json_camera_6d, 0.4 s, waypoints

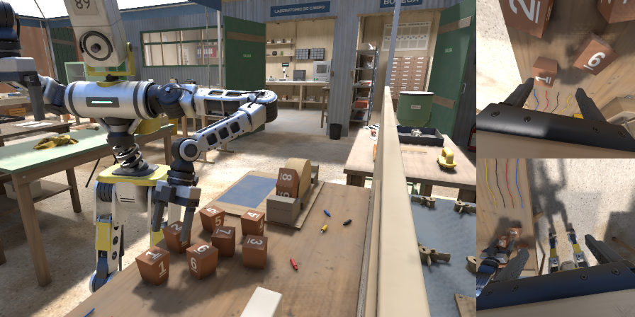R -497 -98 669, 1 96 30, -98 -5 20, 110. L -171 183 747, -18 98 -5, 86 13 -49, 82. Base. Camera 507, -1 -96 -30
{"right": {"position": [-0.497, -0.098, 0.669], "rotation": [-0.204, 0.291, -0.935, -0.979, -0.050, 0.198], "gripper": 0.110}, "left": {"position": [-0.171, 0.183, 0.747], "rotation": [0.477, 0.135, 0.869, 0.860, 0.131, -0.492], "gripper": 0.082}, "base": [0.000, 0.000, 0.000]}

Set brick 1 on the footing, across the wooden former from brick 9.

{"right": {"position": [-0.497, -0.098, 0.669], "rotation": [-0.204, 0.292, -0.934, -0.979, -0.050, 0.199], "gripper": 0.110}, "left": {"position": [-0.213, 0.202, 0.734], "rotation": [0.441, 0.301, 0.845, 0.857, 0.138, -0.497], "gripper": 0.082}, "base": [0.000, 0.000, 0.000]}
